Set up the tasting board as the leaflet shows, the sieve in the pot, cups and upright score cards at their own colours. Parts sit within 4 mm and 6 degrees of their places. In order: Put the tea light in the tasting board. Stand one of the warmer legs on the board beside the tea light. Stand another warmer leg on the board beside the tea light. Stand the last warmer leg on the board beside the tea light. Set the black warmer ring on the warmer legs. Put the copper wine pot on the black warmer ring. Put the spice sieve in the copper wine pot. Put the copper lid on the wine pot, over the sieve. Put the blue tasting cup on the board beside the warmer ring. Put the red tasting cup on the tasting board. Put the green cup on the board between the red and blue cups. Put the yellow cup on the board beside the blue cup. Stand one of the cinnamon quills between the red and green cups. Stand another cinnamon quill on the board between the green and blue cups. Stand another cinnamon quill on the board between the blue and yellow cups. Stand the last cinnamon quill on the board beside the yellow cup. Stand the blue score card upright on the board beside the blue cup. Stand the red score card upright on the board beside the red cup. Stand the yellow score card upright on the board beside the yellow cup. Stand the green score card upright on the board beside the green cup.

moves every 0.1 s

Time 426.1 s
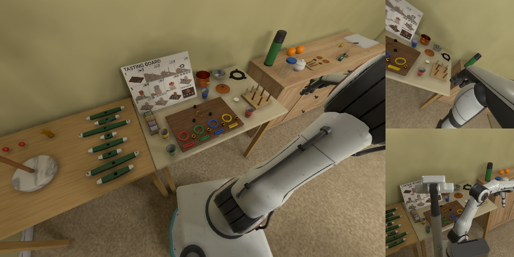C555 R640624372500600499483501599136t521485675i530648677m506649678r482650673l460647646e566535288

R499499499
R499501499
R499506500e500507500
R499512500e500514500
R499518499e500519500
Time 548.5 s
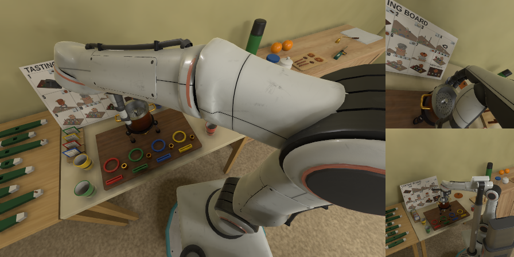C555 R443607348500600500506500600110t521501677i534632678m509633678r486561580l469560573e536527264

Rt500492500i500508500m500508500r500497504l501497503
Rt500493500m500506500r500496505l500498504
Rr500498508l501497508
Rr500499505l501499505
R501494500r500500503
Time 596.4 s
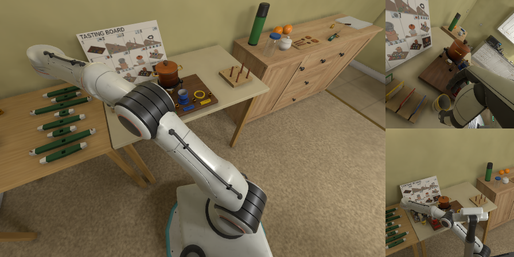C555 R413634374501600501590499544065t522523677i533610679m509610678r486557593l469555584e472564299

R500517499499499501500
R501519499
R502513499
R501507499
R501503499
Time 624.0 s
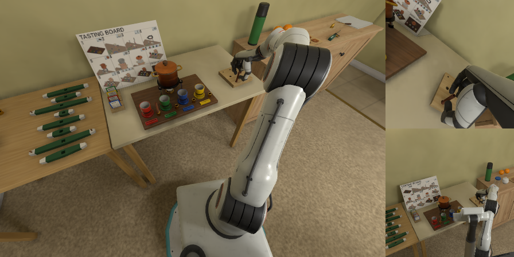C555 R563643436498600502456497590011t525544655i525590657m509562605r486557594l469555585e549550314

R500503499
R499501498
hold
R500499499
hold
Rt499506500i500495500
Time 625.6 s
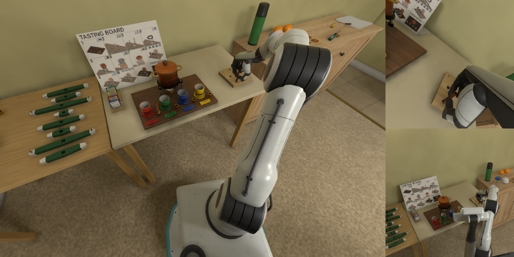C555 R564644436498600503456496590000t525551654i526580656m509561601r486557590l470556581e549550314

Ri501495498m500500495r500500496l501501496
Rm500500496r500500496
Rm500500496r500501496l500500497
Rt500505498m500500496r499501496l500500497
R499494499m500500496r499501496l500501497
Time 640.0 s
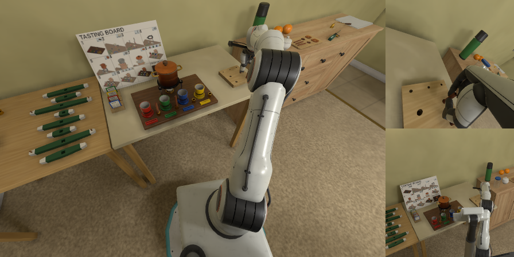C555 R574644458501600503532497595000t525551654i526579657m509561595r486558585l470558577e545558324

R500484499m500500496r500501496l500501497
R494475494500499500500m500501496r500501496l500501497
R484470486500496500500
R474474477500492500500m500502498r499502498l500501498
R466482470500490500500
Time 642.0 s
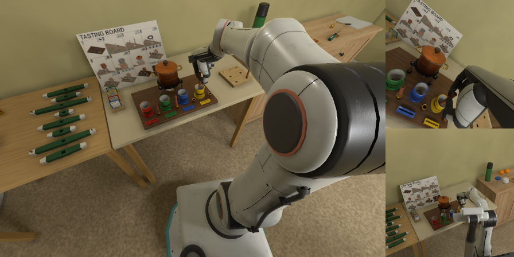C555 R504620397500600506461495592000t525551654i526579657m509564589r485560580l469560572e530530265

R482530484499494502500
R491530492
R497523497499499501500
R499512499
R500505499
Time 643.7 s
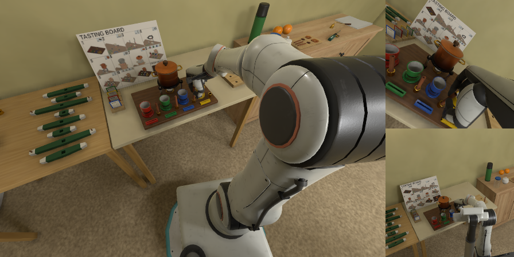C555 R499636392497600504455495589000t525551654i526579657m509564589r485560580l469560572e529530269

R500505499
R501505499
R501505500
R500505500
R500505499
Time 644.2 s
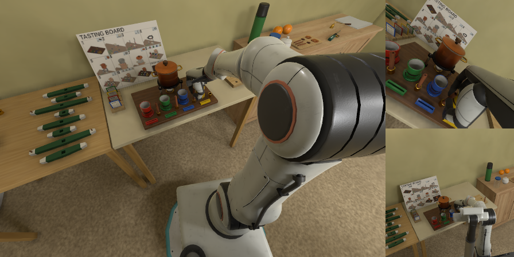C555 R499639392497600504455495589000t525551654i526579657m509564589r485560580l469560572e529531270

R500504499
hold
hold
R501501499t501504499i501495497r500501499
Rt500502500i500498499r500501500
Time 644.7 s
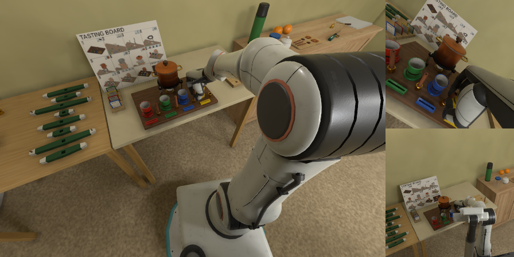C555 R499640392497600504455495589000t525551654i526579656m509564589r486560579l469560572e529531271

Rt500499500i500500501r500499500
Ri500501500r500499500
Rt500498500i500502500
Ri500502499
Rt500496500i499504500
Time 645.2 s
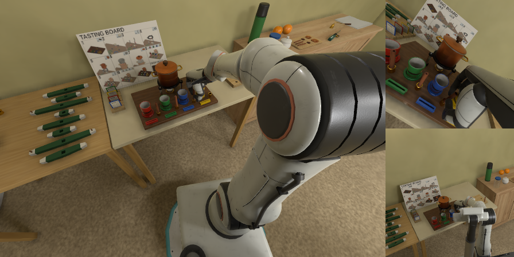C555 R499640392497600504455495589003t524549654i526582657m509564589r486559579l469560572e529531271

Rt500494500i499507500m500499507r500497504l501498505
Rt500497500m500497510r500498509l501496507
Rm500498511r500499507l500498504
Rm500500508r500500504l501497504
Rr500500503l501498504
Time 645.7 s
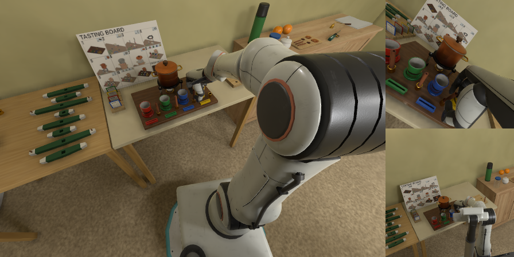C555 R499640392497600504455495589009t524545654i525588657m509561603r486557588l469555580e529531271

Rm500501503r500500503
R500492500r500500503l501500503
R501482500t500499501i500501500r500500503
R509473505500501500500r500500503l500501502
R519467512500502500500t500499500
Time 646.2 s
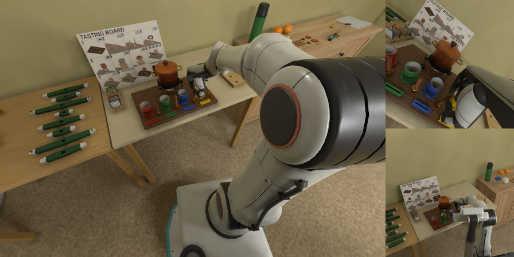C555 R501632394497600504456495590010t524544655i525589657m509562605r486557593l470555584e530530269

R531474519499503500500
R540489524499504500500
R545499528500504500500
R546501529500504499500
R546500528500504499500
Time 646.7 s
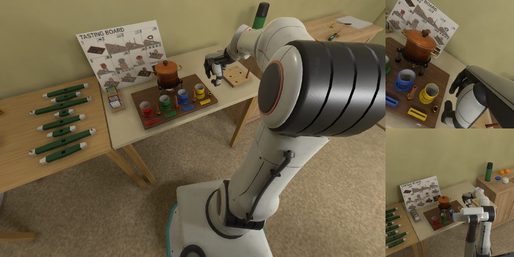C555 R523627408497600503463496593011t524544655i525589657m509562605r486557594l469555584e532532278

R546501528500505499500
R545501528501505499500
R545501528501504499500
R546500528501504499500
R546500528501505499500
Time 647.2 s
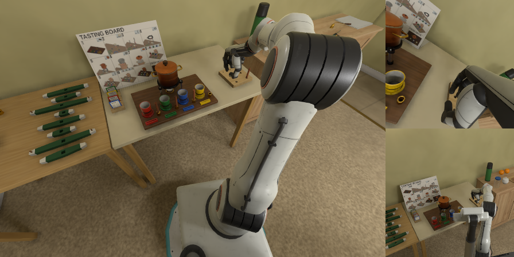C555 R548628424498600503470497595011t524544655i525589657m509562605r486557594l469555584e538537294

R545500528501505499500
R544500527501504499500
R545500527501504499500
R546500528501505499500
R540502525501505499500
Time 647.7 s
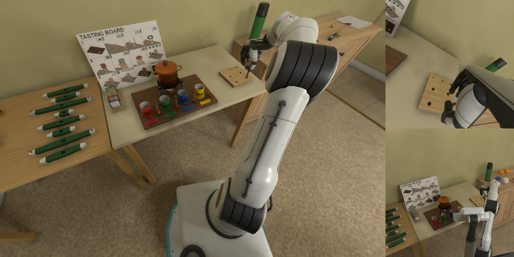C555 R573629440498600502478498598011t524544655i525589657m509562605r486557594l469555584e548547310

R534505521501504499500
R522508514
R510510506
R501508502
R499504500
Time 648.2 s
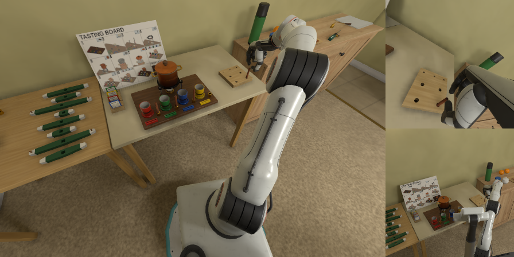C555 R582634445499600503481497598011t524544655i525589657m509562605r486557594l469555584e554555318

R499501499
hold
hold
R498506499
R498514499
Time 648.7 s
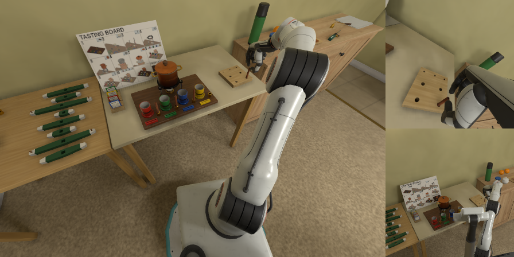C555 R581635445499600503481497598011t524544655i525589657m509562605r486557594l469555584e554554318

R499519499
R500519499
R500514499
R499507499
R499503499
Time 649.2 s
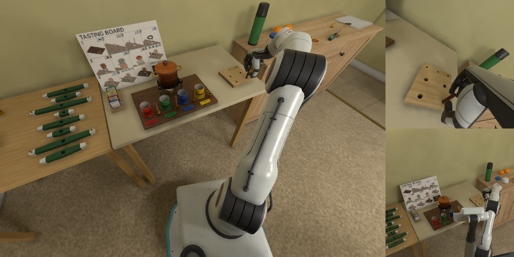C555 R581644445499600503481497598011t524544655i525589657m509562605r486557594l469555584e554556319

hold
R500500499
Rt500503500i500497500
Rt500505500i500495500
R499499499t500505500i500494500
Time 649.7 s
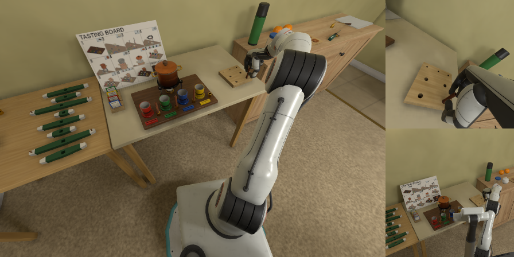C555 R581644445499600503481497598005t524547654i525586657m509562605r486557594l469555584e554556319

Ri500494499
Rt500502500i501494499
Rt500502500i501495500
Rt500503500i501495500
Rt500500499i500499499
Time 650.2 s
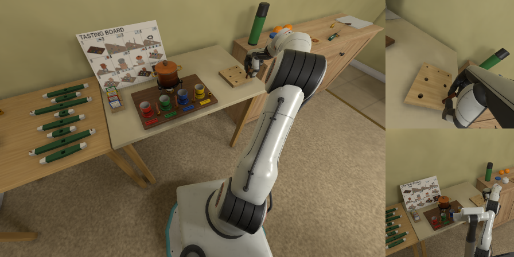C555 R581644445499600503481497598000t524550655i526579657m509562605r486557594l469555584e554556319

Rt500502498i500498498m500500497r500501497l501501498
Rt501505497i501496497m500500495r500500496l501501496
Rr500500496
Rt501506499i501495498m500500495r500500496l501501496
Rm500500496r500500496l501501497
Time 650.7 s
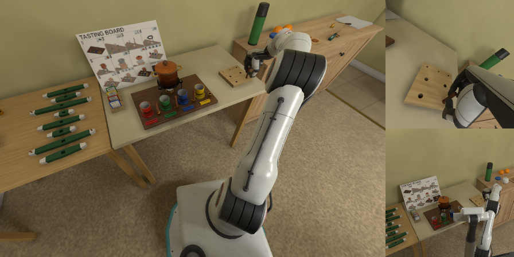C555 R581644445499600503481497598000t525551654i527579656m509562598r486557588l470557579e554556319

Ri500494498m500500496r500501496l501501497
Rm500500496r500501496l500501497
R500497499t500505498i501494497m500500496r500501496l500500497
R500489499m500500496r499501496l500501497
R497480498m500501496r499501497l500501497
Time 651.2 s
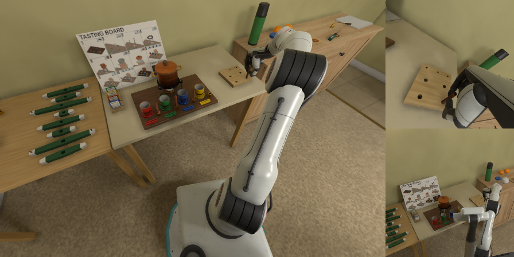C555 R581642445499600503481497598000t524551655i526579657m509562592r486558582l470558574e554556319

R488474491
R477474483500500499500m500502498r500502498
R466482476
R459491472500500500500
R456495469
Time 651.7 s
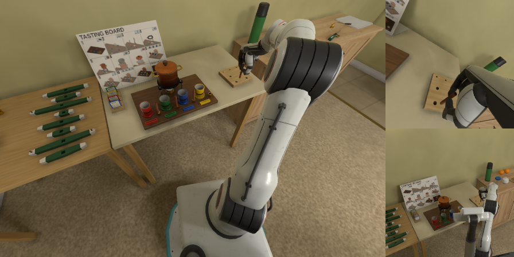C555 R565633434500600504481496598000t524551655i526579657m509564589r486560580l469559573e546544307

R457495469500500500500
R456495469
R455496469
R457496470
R457495470
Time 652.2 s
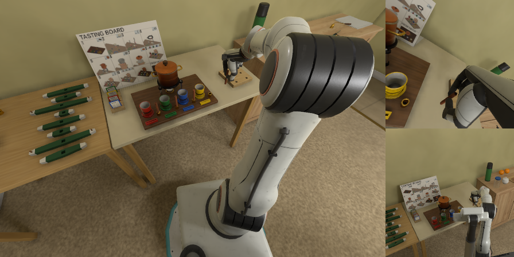C555 R541630417500600505481495598000t524551655i526579657m509564589r486560580l469559573e535534288

R457495470
R457496470500499501500
R464499474
R471503479
R482508487
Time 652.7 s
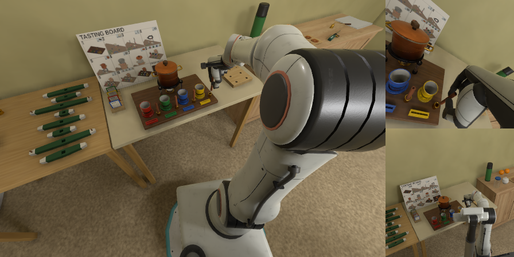C555 R522630404500600506481494598000t524551655i526579657m509564589r486560580l469559573e531531273

R493510495
R499508499
R500503500
hold
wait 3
R501500500
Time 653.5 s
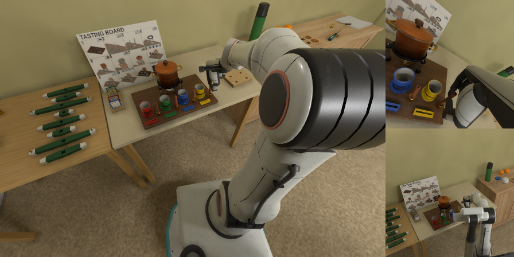C555 R521633403499600505480495598000t524551655i526579657m509564589r486560580l469559573e530531273

hold
hold
hold
R501500499
R502501499500500501500
R502502500
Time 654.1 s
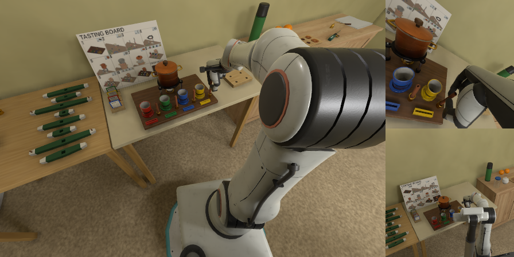C555 R521634403499600505480495598000t524551655i526579657m509564589r486560580l469559573e530531274

R502504500
R501505499
R500505499
R500505499
R500505499
